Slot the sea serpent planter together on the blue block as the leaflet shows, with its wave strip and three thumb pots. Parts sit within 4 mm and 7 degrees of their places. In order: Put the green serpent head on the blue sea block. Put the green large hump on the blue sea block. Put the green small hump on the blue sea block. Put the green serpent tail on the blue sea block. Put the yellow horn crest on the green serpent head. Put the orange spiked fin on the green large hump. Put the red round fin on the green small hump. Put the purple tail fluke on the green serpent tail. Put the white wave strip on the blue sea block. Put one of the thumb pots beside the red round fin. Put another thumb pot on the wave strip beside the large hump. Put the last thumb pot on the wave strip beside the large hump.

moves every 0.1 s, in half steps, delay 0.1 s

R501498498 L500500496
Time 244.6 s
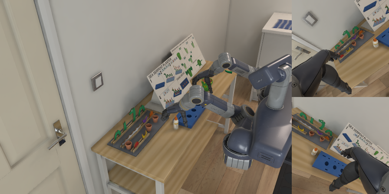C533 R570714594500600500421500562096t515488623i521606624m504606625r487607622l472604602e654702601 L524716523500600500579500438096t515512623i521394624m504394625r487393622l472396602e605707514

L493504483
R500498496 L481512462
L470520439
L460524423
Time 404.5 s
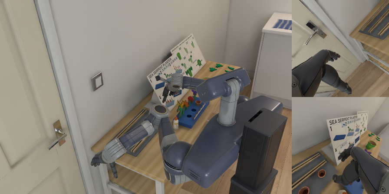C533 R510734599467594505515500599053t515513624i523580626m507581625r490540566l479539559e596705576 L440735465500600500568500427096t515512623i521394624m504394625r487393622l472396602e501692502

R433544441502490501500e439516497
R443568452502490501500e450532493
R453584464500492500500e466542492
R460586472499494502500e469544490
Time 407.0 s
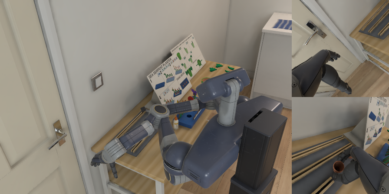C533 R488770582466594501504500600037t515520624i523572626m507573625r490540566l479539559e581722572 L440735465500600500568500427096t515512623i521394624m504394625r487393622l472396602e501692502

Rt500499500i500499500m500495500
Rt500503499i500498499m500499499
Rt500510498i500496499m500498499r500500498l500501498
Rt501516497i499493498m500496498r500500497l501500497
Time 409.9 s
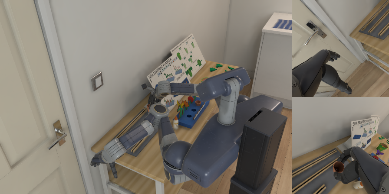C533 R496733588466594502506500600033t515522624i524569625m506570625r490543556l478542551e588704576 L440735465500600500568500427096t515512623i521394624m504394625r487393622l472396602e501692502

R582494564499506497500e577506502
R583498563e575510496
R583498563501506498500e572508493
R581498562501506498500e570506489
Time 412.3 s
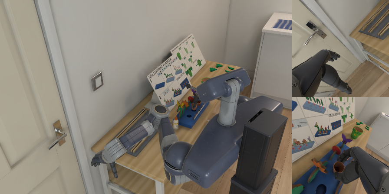C533 R565763624473596507529501596033t514522624i524569625m506570625r490543556l478542551e640725556 L441735465500600500568500427096t515512623i521394624m504394625r487393622l472396602e501692502

R501502498
R498510499
R498514499
R499512497
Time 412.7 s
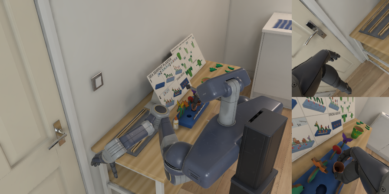C533 R565765624473596507529501596033t514522624i524569625m506570625r490543556l478542551e639726556 L441735465500600500568500427096t515512623i521394624m504394625r487393622l472396602e501692502

R501512498
R501512498
R500512496
R500510496t502515497
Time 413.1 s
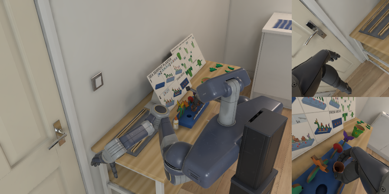C533 R565769624473596507529501596033t514522624i524569625m506570625r490543556l478542551e639728555 L441735465500600500568500427096t515512623i521394624m504394625r487393622l472396602e501692502

R499506497
hold
R501498498
hold
Rt501511498i499494499m500495498
Rt500504500i500498500m500498500
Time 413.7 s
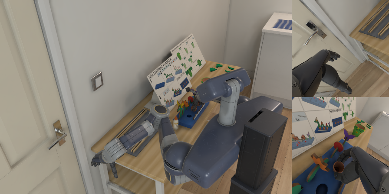C533 R565769624473596507529501596033t515521624i524569625m506570625r490543556l478542551e639729555 L441735465500600500568500427096t515512623i521394624m504394625r487393622l472396602e501692502

R501496498t500499500i500501500m500501500
Rt500498500i500502500m500502500
R499498497t500497500i500504500m500504500
Rt500496500i500504500m500505500
Ri500505500r500500503l500498504
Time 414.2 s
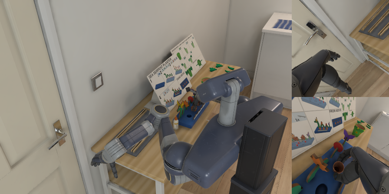C533 R565769624473596507529501596041t515518625i524573625m506574625r490543556l478542551e639729555 L441735465500600500568500427096t515512623i521394624m504394625r487393622l472396602e501692502

Rt500499500m500503500r500499503l500499503
Rr500498507l501498506
Rr500499503l500500503
Rl500500503
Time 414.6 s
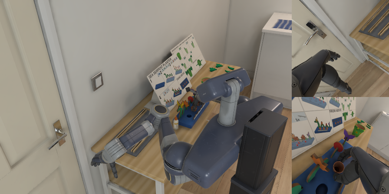C533 R565769624473596507529501596045t515517625i524576625m506577625r490541562l478540556e639729555 L441735465500600500568500427096t515512623i521394624m504394625r487393622l472396602e501692502

Rr500500502l500500502
hold
hold
R501476498r500500502l501500501e501482507
R501452498t500496500i500504500m500504500r500500502e500470513
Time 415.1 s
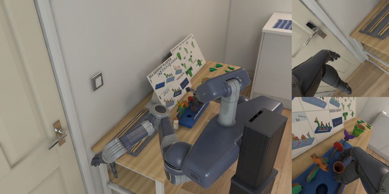C533 R565769624473596507529501596045t515517625i524576625m506577625r490541563l478540558e640727556 L441735465500600500568500427096t515512623i521394624m504394625r487393622l472396602e501692502

R499436497e499466515
R499428497498500499500r500500501l500499501e496464518
R496414500r500499501e491456522
R487408505500502500500i500501500e482448529
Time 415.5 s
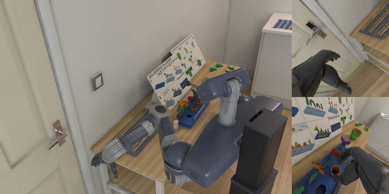C533 R565754624473596506529502596052t515513625i524580625m506581625r490541565l479539559e639719559 L441735465500600500568500427096t515512623i521394624m504394625r487393622l472396602e501692502

R462428519502508501500
R431454531503514504500
R412478531503516504500
R405492518503516504500e407482544
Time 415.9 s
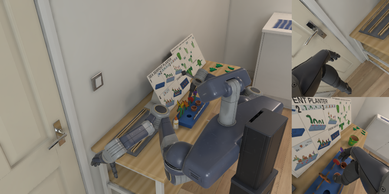C533 R554741630472596509536501593053t515513625i524581625m506581625r490540566l478539560e625712569 L441735465500600500568500427096t515512623i521394624m504394625r487393622l472396602e501692502

R404498491503512504500e417482533
R408498464504510502500
R412498448504510502500
R414500443502508501500
